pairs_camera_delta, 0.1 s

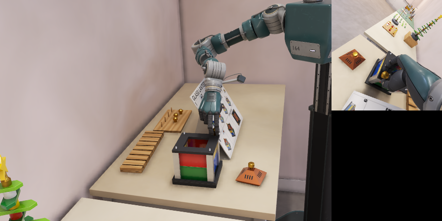R 185 69 1298, 9 92 37, -31 38 -87, 24, tips 14 28 124, 25 67 126, 5 66 126, -10 43 56, -22 42 51. Base. Camera 714, -9 -93 -36

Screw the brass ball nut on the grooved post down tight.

position x=+0 y=+0 z=+0 rotation rx=-2.5 ry=-19.5 rz=-7.8 grip=+7 thumb thumb_x=+1 thumb_y=-4 thumb_z=+0 index index_x=-1 index_y=+4 index_z=-1 middle middle_x=+0 middle_y=+4 middle_z=-1 ring ring_x=+0 ring_y=-1 ring_z=+4 little little_x=+0 little_y=-1 little_z=+3 | base forward=+0 left=+0 turn_left=+0.0
